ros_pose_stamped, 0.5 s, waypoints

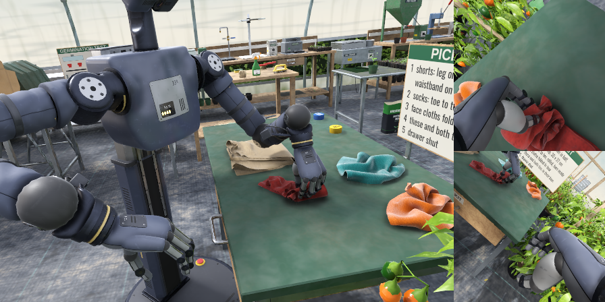R 433 -351 939, 8 12 -99, 55 82 14, 48, tips 15 16 124, 21 79 126, 4 78 125, -13 79 122, -28 81 109. L 477 126 851, -18 15 -97, -76 61 24, 7, tips 15 -30 126, 21 -53 126, 4 -52 127, -13 -48 122, -27 -49 109. Base. Camera 794 -590 1317, -58 72 -38, 80 60 -9
right_pose: {position: {x: 0.4328, y: -0.3510, z: 0.9391}, orientation: {x: 0.291, y: 0.954, z: 0.067, w: 0.019}}
right_gripper: {position: 0.0479}
right_thumb: {thumb_x: 0.0148, thumb_y: 0.0156, thumb_z: 0.1242}
right_index: {index_x: 0.0214, index_y: 0.0786, index_z: 0.1257}
right_middle: {middle_x: 0.0037, middle_y: 0.0784, middle_z: 0.1252}
right_ring: {ring_x: -0.0125, ring_y: 0.0789, ring_z: 0.1217}
right_little: {little_x: -0.0275, little_y: 0.0808, little_z: 0.1091}
left_pose: {position: {x: 0.4767, y: 0.1262, z: 0.8514}, orientation: {x: 0.428, y: -0.896, z: -0.109, w: 0.049}}
left_gripper: {position: 0.0074}
left_thumb: {thumb_x: 0.0154, thumb_y: -0.0299, thumb_z: 0.1257}
left_index: {index_x: 0.0213, index_y: -0.0529, index_z: 0.1263}
left_middle: {middle_x: 0.0044, middle_y: -0.0518, middle_z: 0.1269}
left_ring: {ring_x: -0.0131, ring_y: -0.0484, ring_z: 0.1219}
left_little: {little_x: -0.0275, little_y: -0.0489, little_z: 0.1093}
base: {forward: 0.0000, left: 0.0000, turn_left: 0.000}

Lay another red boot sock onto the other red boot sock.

right_thumb: {thumb_x: 0.0149, thumb_y: 0.0156, thumb_z: 0.1242}
right_index: {index_x: 0.0214, index_y: 0.0785, index_z: 0.1258}
right_middle: {middle_x: 0.0037, middle_y: 0.0785, middle_z: 0.1252}
right_ring: {ring_x: -0.0125, ring_y: 0.0791, ring_z: 0.1217}
right_little: {little_x: -0.0275, little_y: 0.0809, little_z: 0.1090}
left_pose: {position: {x: 0.4276, y: 0.1519, z: 0.8794}, orientation: {x: 0.519, y: -0.839, z: 0.140, w: -0.088}}
left_gripper: {position: 0.0000}
left_thumb: {thumb_x: 0.0164, thumb_y: -0.0490, thumb_z: 0.1207}
left_index: {index_x: 0.0201, index_y: -0.0419, index_z: 0.1222}
left_middle: {middle_x: 0.0047, middle_y: -0.0458, middle_z: 0.1242}
left_ring: {ring_x: -0.0128, ring_y: -0.0471, ring_z: 0.1213}
left_little: {little_x: -0.0275, little_y: -0.0484, little_z: 0.1093}
